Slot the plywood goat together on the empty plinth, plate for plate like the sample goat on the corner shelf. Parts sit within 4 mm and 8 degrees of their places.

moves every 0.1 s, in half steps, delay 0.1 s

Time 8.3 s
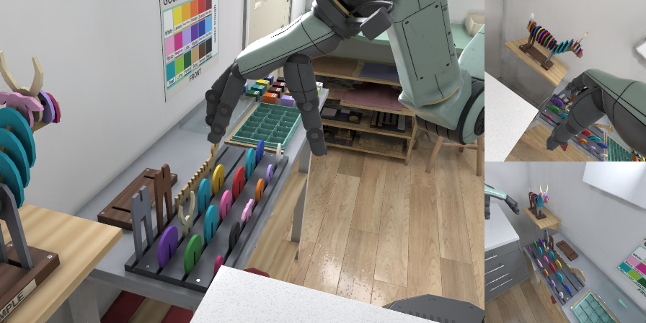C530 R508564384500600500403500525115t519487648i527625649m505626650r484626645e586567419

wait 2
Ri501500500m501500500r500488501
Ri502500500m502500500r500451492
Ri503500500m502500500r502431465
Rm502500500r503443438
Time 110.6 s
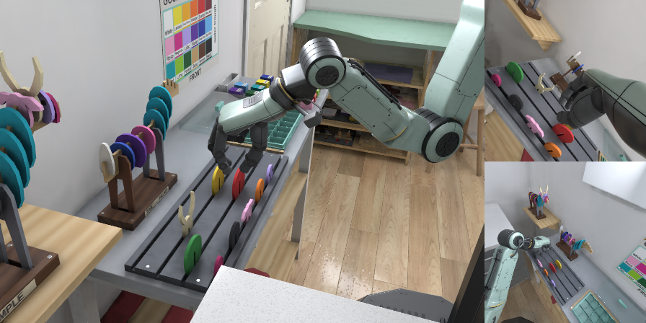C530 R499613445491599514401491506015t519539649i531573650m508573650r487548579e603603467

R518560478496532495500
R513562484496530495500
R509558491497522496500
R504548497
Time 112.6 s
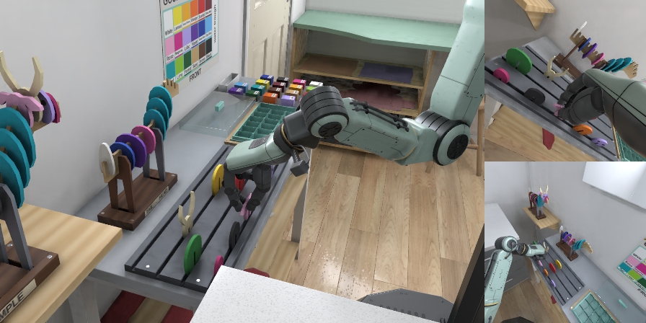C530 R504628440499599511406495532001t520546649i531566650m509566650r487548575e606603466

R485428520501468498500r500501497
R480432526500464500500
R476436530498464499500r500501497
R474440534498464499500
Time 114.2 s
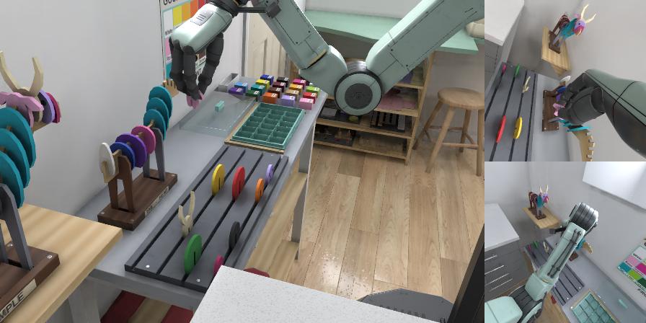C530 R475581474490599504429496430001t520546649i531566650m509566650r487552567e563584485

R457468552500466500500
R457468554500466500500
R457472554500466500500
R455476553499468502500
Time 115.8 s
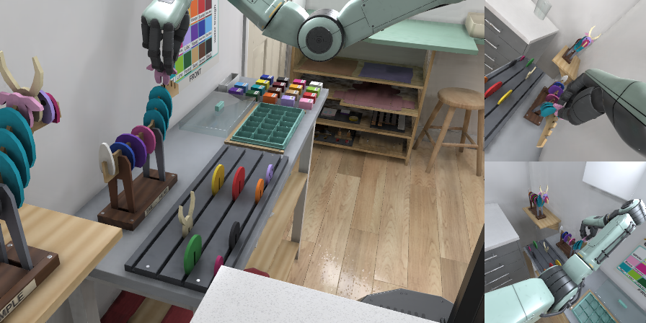C530 R459577494488599498467494406001t520546649i531566650m509566650r487552567e544560502

R500526500
R500526500
R502524501
R502514501
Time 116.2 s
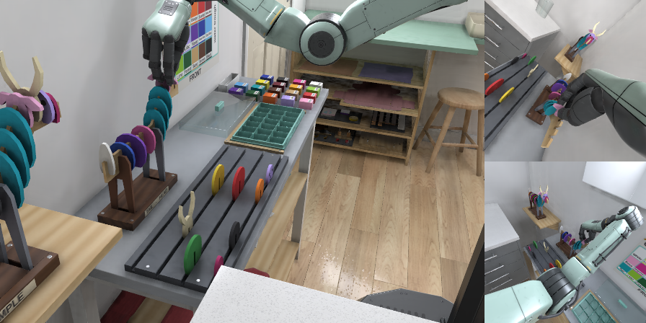C530 R459583494488599498467494406001t520546648i531566650m509566650r487552567e546562502

R500504500
hold
hold
Rt501505499i499497499m500498499
Rt500501500i500499500m500499500
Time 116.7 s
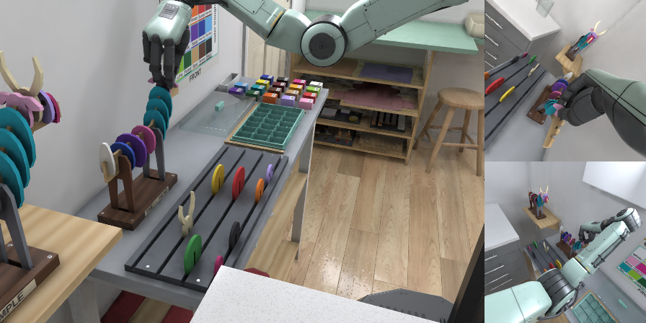C530 R459585494488599498467494406001t520546648i531566650m509566650r487552567e546563502

Rt500499500i500501500m500501500
Ri500501500
Rt500500499i500502500m500501500
Rt500499500m500502500
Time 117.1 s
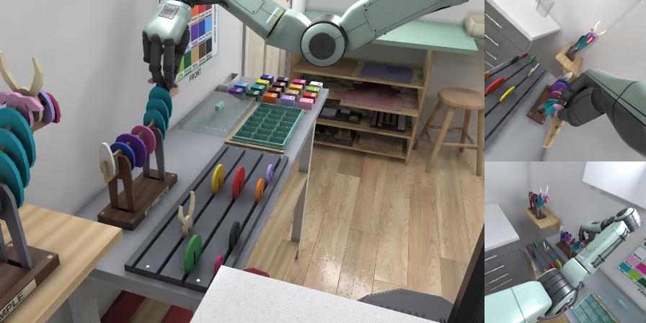C530 R459585494488599498467494406005t520544649i531568650m509567650r487552567e546563502

Rt500495500i500505500m500505500r500500501
Rm500505500r500498505
Rt500497500r500498506
Rr500499506
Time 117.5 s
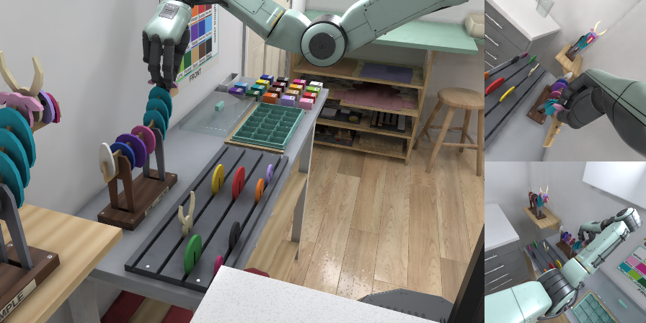C530 R459585494488599498467494406014t520539648i531572650m509572650r487551570e546563502

R500494500r500499506
R500484500r500499506
R500478500r500499504
R500478500r500499502
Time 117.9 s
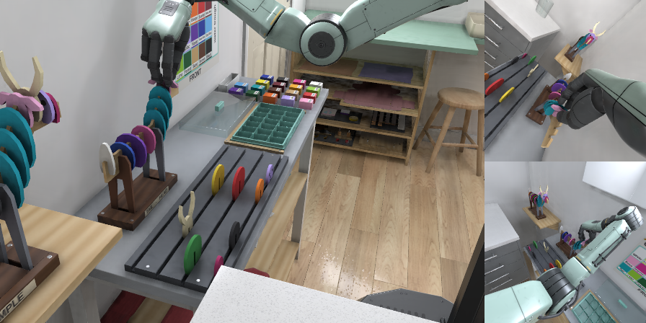C530 R459582494488599498467494406015t520539648i531573650m509573650r487549578e546562502

R500484500
Rr500500501
hold
hold
Rt500499501i500503501m499500499
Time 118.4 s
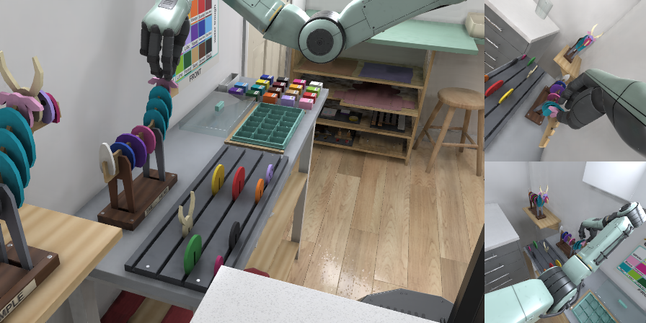C530 R459580494488599498467494406015t520539648i531573650m509573650r487549580e545561502

Rt499488503i498516503m498492493
Rt499471503i497531503m498479471
Rt500457499i494541499m500482455
Rt501465497i492534495m501492455
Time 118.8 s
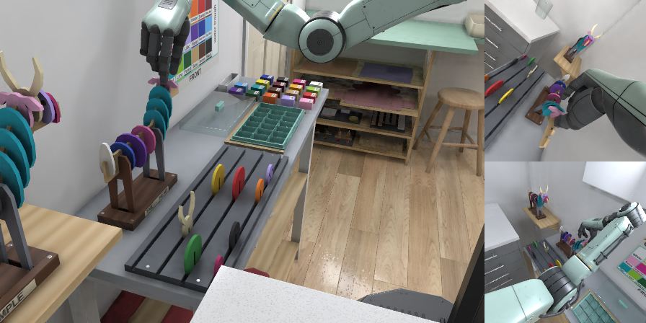C530 R459580494488599498467494406039t519519652i529598654m506556629r487549580e545561502

Rt501476496i493520495m501499475
Ri495507497m501499490
Rm500500495
Rm500501496
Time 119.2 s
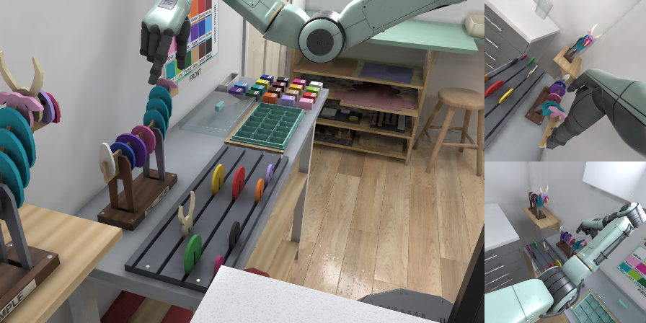C530 R459580494488599498467494406080t520488648i521624649m508552594r487549580e545561502

hold
R504490493t500508501i500491502
R509476478t500511501i500487502
R517476453t499513501i499486501
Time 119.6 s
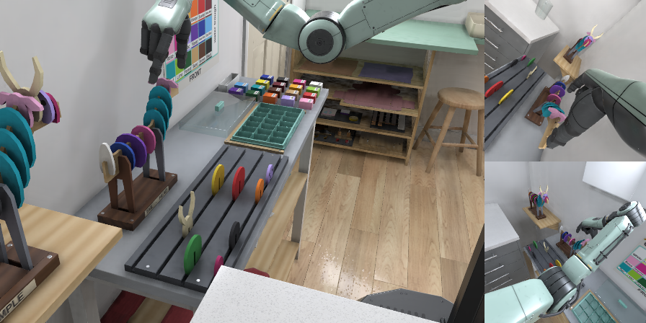C530 R459578493488599498467494406075t520492648i520619650m508553590r487549580e545561502

R529492422t499511500i499489500
R533506405t500511500i500490500
R535516401t500511500i500490500
R535524401500500500500t500511500i500490500
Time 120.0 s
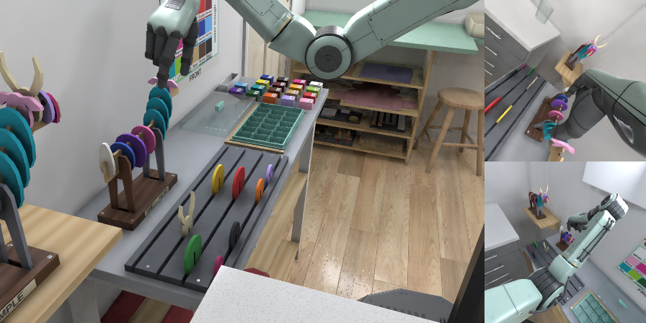C530 R466577475487599499467494406052t519507649i519603650m508553590r487549580e548567494

R536530404502498501500t500511500i500489500
R535532406t500510500i500489500
R535536406t500509500i500489500
R534540407t500509500i500495500
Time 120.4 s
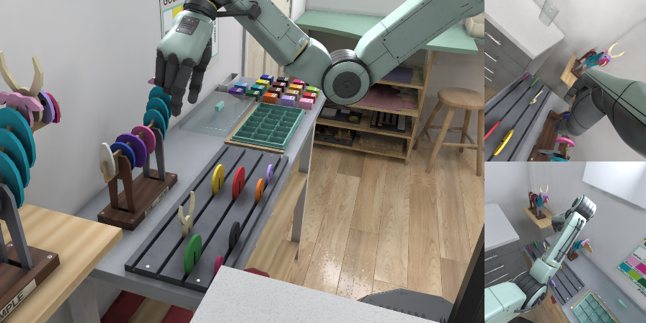C530 R473584454487599500467495406032t519520649i519590650m508553590r487549580e555577482

R533542409500500500500t500499500
R532546411t501505499i501491499m500500498r500500499
R531550413502500501500t500501500i500498500m500499500r500499500
R532554415t500504500i500499500m500500501
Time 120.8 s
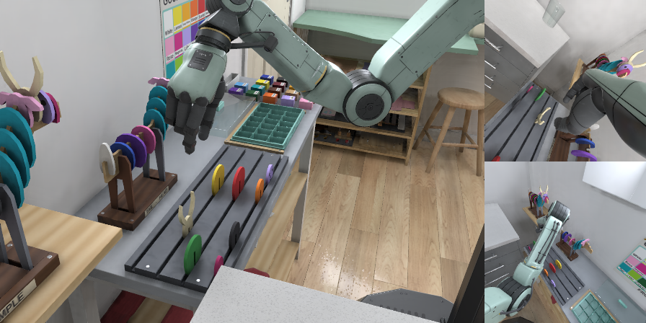C530 R481594433487599501467496406022t520526648i520582650m508552589r487549579e563584471

R531558417t500507499i500495499m500500499r500500499
R529564421500498500500t500502500i500501500m500501500r500501500
R527572426
R524580436m500500501r500500501
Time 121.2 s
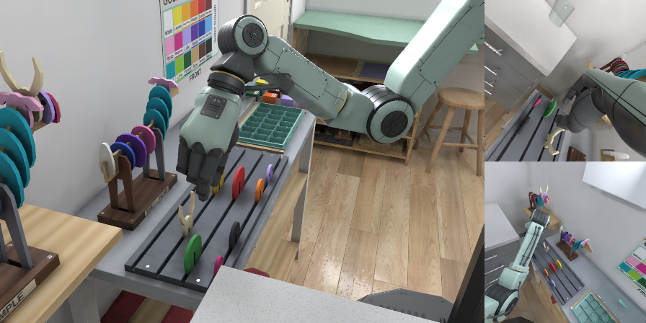C530 R487608415487599502468498405018t520530648i520582650m508553589r487549579e573590464

R521586446501500503500
R516590461
R509590478
R503578490
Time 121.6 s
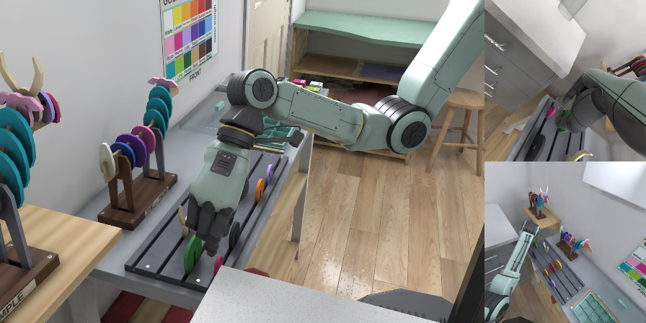C530 R491627404487599503468499405020t519529649i520584650m508552589r487549580e581594461

R501558498
R499532502
R499512502
hold
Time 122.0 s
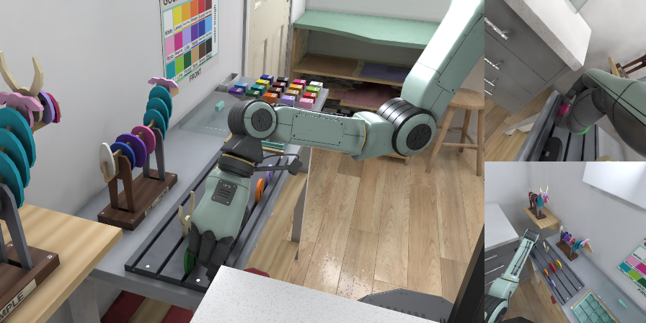C530 R492638403486599503468498405020t519529649i520584650m508552589r487549580e584595461

hold
Rt500504500i500497500
Rt500505500i500495500
Rt500505500i500495500
Rt500504500i500495500
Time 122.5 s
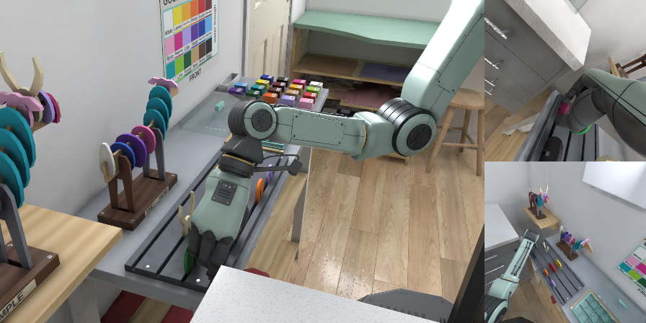C530 R492638403486599502468498405016t520532649i520581650m508552589r487549580e584595461

Rt500502499i500497499r500500499
Rt500506498i501493498m500500498r500500497
Rt501510497i502490497m500500496r500500496
Ri501491498r500500496
R500488500m500500496r500500497
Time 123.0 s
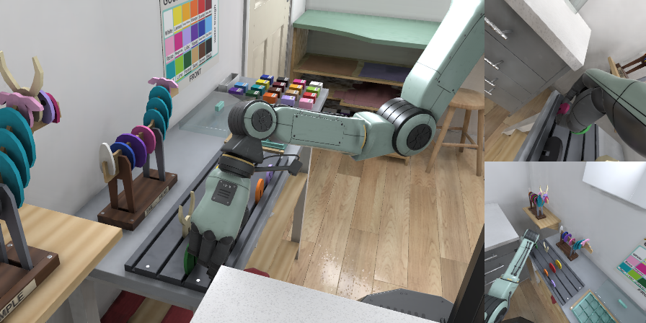C530 R492638403486599502468498405013t519533648i521579650m508552587r487549577e584596461

R500464500500502500500m500500496r500500497
R499436506500510500500m500500496r500500497
R495412518500520500500m500500496r500501497
R491404531500530500500m500500496r500501497
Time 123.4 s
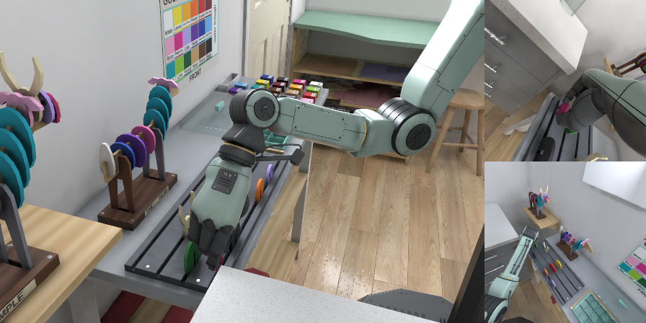C530 R491630404486599503465498406013t520534648i520579650m508553582r487549573e584595461

R483406545501536498500
R480412557501538498500m500501497r500501497
R478418565501536498500
R476426573503536499500
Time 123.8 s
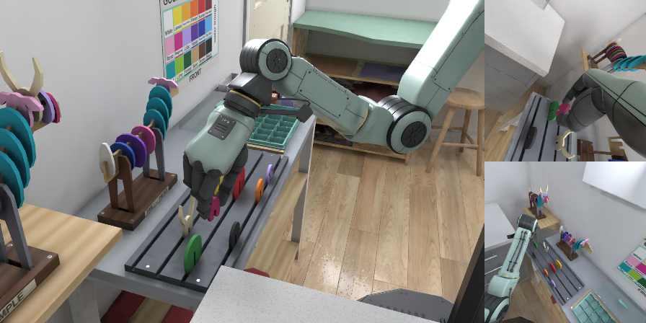C530 R489612412487599505445497416013t520534648i520579650m508553578r487550570e581594461

R472430580503538499500m500501499r500501499
R472436585501538498500
R471442586501538498500
R471448591503538499500
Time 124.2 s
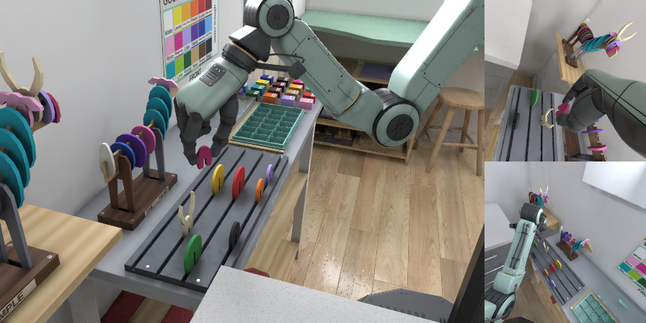C530 R483594431490599509422498438014t520534648i520579650m508554576r487551568e575591464

R470452593503538499500
R470456595503536499500
R469460596502536501500
R468466598502538501500
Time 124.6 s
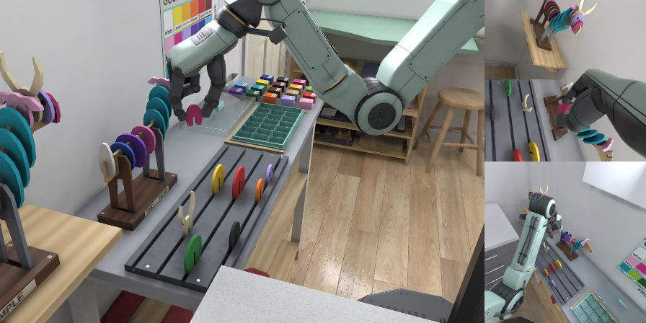C530 R477583451493599512407498463014t520534648i520579650m508554576r487551568e567587468

R468470598503538499500
R468472598503536499500
R467478600502536501500
R468484603500538500500
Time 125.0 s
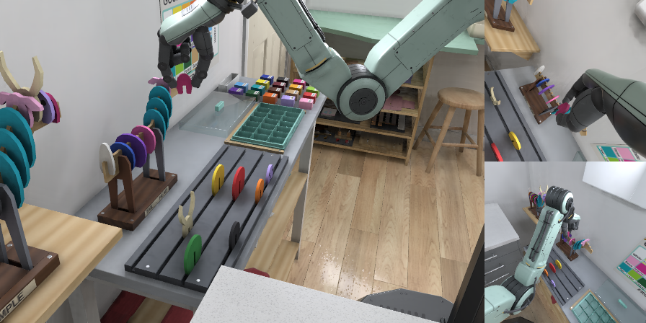C530 R470576473497599513400499490014t520534648i520579650m508554576r487551568e560582475

R468490603502538501500
R467504600502536501500
R469520596502534501500
R476532578502526501500
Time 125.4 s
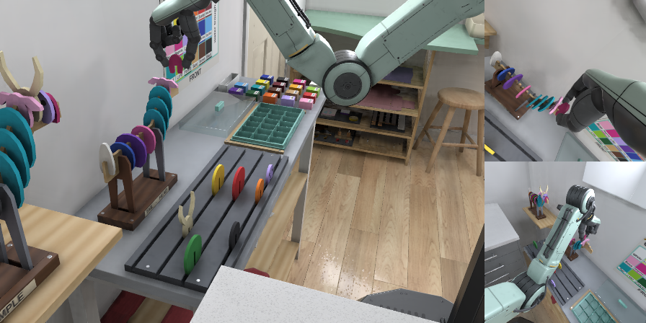C530 R464574493501599513401499516014t520534648i520579650m508554576r487551568e554577482

R485540546502516501500
R493534519
R498518504
hold
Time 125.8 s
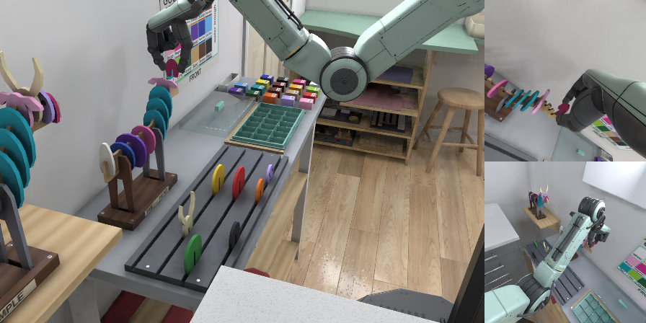C530 R459582507504599513405499532014t520534648i520579650m508554576r487551568e555577486

R500500500502500501500
R500500500
hold
R501502498
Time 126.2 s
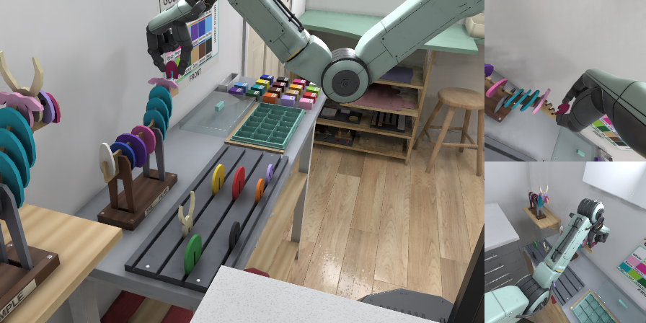C530 R459582507503599514405499532014t520534648i520579650m508554576r487551568e556577485

R504502497499502502500
R504510497
R503522499500502500500
R500528500
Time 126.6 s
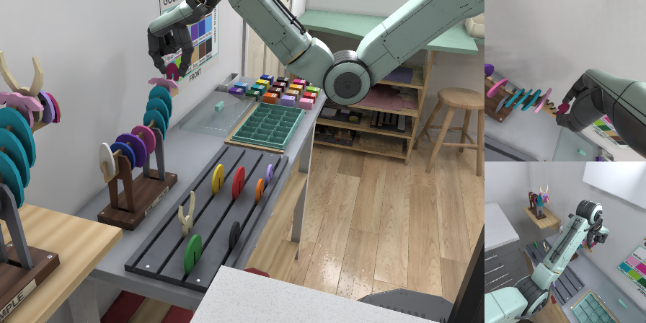C530 R460583507502599513406498533014t520534648i520579650m508554576r487551568e557578485

R500530500
R500530500
R500530500
R500520500
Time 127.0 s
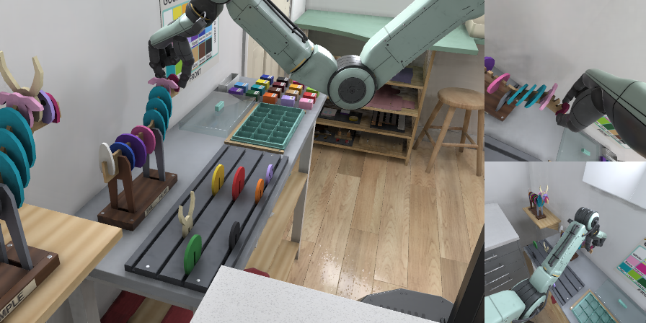C530 R460591507503599513406498534014t520534648i520579650m508554576r487551568e559581485

R502510501
hold
R500500500
hold
Rt500504499i501495499
Rt500501500i500499500
Rt500499500i500501500
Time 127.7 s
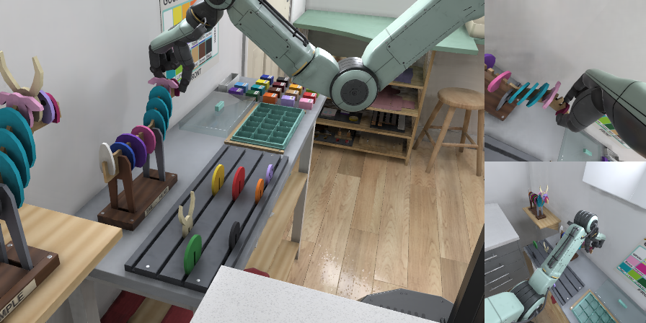C530 R460593507503599513406498534014t519533648i520579650m508554576r487551568e561582484

hold
Rt500499500i500501500
Rt500499500i500501500
Rt500495500i499505500m500500501r500500501
Rt500491500i499508500m500499506r500498506
Rt500490501i499509500m500500507r500499506
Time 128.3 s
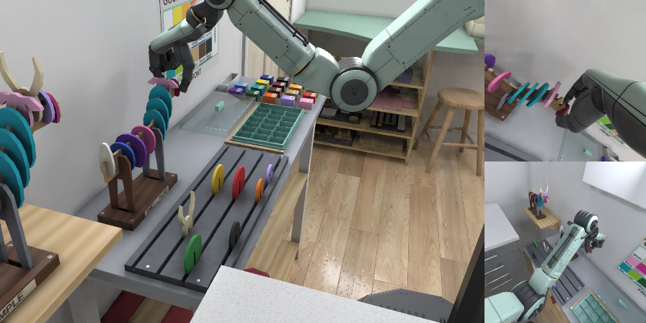C530 R460593507503599513406498534019t519530648i520583650m508554576r487551568e561582484

Ri500506500m500500507r500499507
Rt500497500m500499506r500499506
Rm500499505r500499505
Rm500499504r500499503
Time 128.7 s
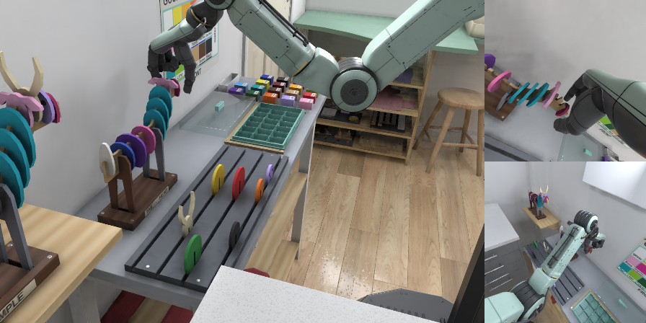C530 R460593507503599513406498534032t519521649i519591650m508554584r487550575e561582484

hold
R500486500
R500464500
R507444495500494500500
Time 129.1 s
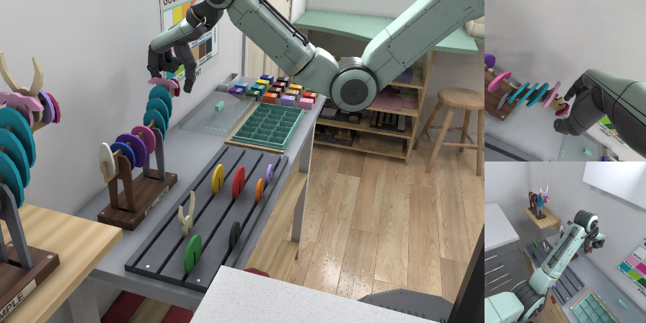C530 R460592507503599513406498534032t519521649i519592650m508552589r487548579e560581484

R520430483500482500500
R535440471500472500500
R550464460500466500500
R557486455501464498500
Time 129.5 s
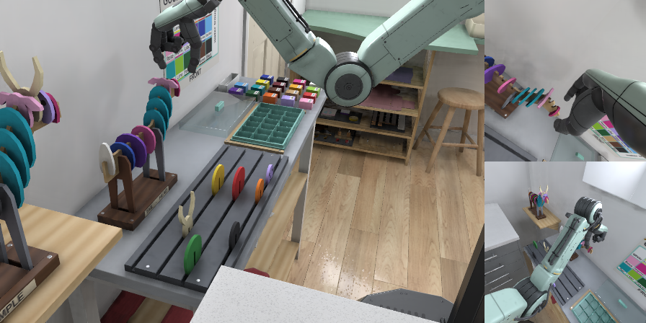C530 R464578503500599514402497522032t519521649i519592650m508552589r487548579e558579485

R557502450499464497500
R557512450499464497500
R558520453499462497500
R556526452498462499500
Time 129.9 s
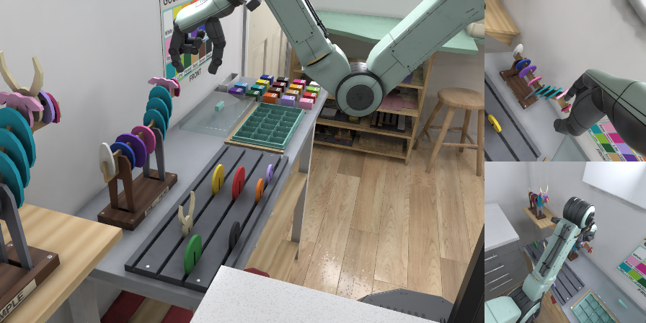C530 R476578493496599515400497494032t519521649i519592650m508552589r487548579e565585484

R555530454498464499500
R554534456499464497500
R551538457499462497500
R551542458498462499500
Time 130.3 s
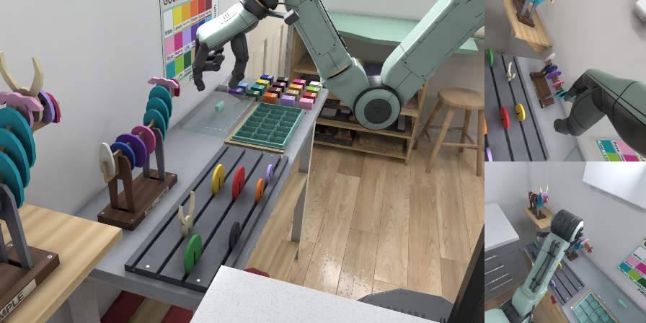C530 R489584483492599513406497466032t519521649i519592650m508552589r487548579e575592483

R550546460496462498500
R546550463497464496500
R543552464499464497500
R540556466500462500500
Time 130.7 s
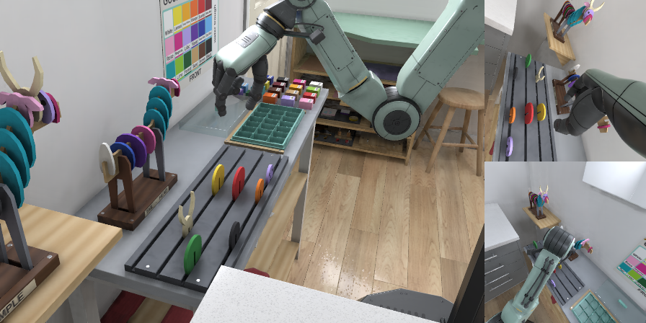C530 R499593474490599510419498441032t519521649i519592650m508552589r487548579e587598482

R536560469498462499500
R534564473498464499500
R530566477498464499500
R525570481498464499500
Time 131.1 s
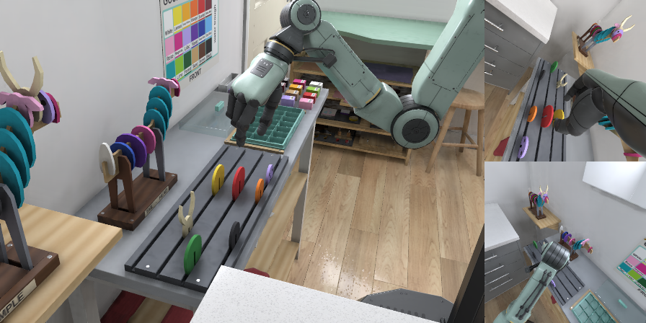C530 R507607467487599507440498420032t519521649i519592650m508552589r487548579e597601480

R518572487500464500500
R512574490500470500500
R507578495500478500500
R505570498500488500500
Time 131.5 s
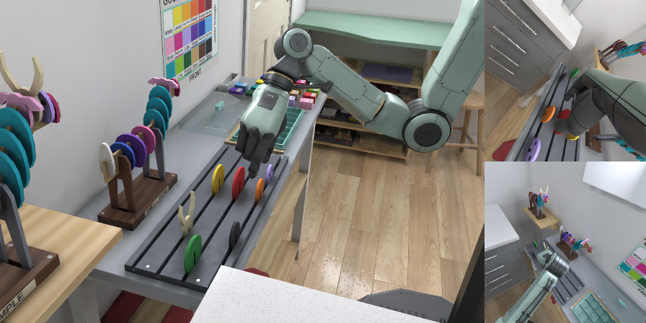C530 R511621463486599504461498408032t519521649i519592650m508552589r487548579e603603480

R503552499
R500532500500500500500
hold
hold
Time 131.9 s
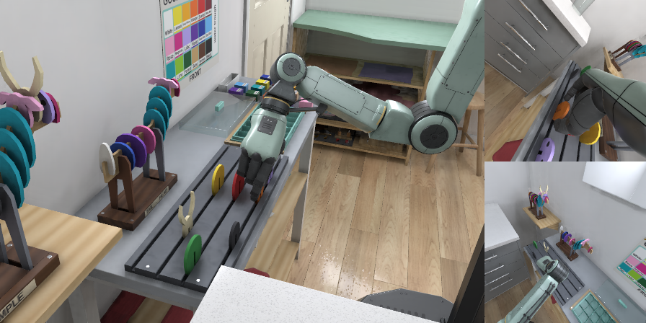C530 R512635463486599502468498405032t519521649i519592650m508552589r487548579e606604479

R500500500500500500500
hold
Rt500503500i500496500
Rt500505500i500494500
Ri500494500
